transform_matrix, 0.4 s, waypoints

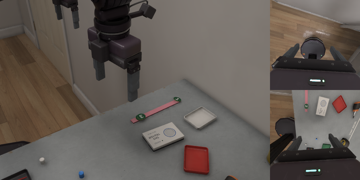R 201 -588 208, 0 0 -100, 0 -100 0, 96. L 443 -4 99, 0 0 -100, 0 -100 0, 110. Camera -122 -988 575, 55 58 -60, 72 -69 0
right matrix: 1.000 0.000 -0.001 0.201 0.000 -1.000 0.004 -0.588 -0.001 -0.004 -1.000 0.208; gripper: 0.096
left matrix: 1.000 0.000 -0.001 0.443 0.000 -1.000 0.002 -0.004 -0.001 -0.002 -1.000 0.099; gripper: 0.110

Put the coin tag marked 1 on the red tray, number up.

right matrix: 0.996 -0.087 0.003 0.334 -0.087 -0.996 0.001 -0.577 0.003 -0.001 -1.000 0.140; gripper: 0.032
left matrix: 1.000 0.001 -0.001 0.444 0.001 -1.000 0.001 -0.004 -0.001 -0.001 -1.000 0.098
